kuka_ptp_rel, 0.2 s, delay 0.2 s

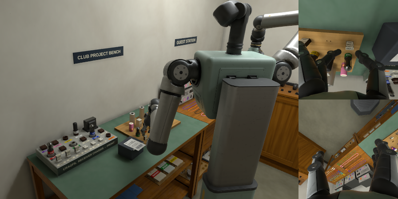R joints -9 138 24 121 -69 44 53, 416 -339 500, 0 0 -100, 0 100 0, 126, tips 0 -75 145, 23 74 147, 0 74 147, -23 74 147. L joints -15 15 -5 119 10 -92 -49, 418 310 75, 21 18 -96, -65 76 0, 36, tips 0 27 145, 23 -103 129, 0 -26 147, -23 -102 129. Torso joints 870. Base. Camera -843 501 845, 91 -14 -38, -14 -99 4

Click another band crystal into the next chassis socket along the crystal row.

L: PTP_REL {A1 -0.02, A2 -0.07, A3 0.16, A4 0.04, A5 -0.03, A6 -0.03, A7 -0.15}
L: GRIP(36.0)
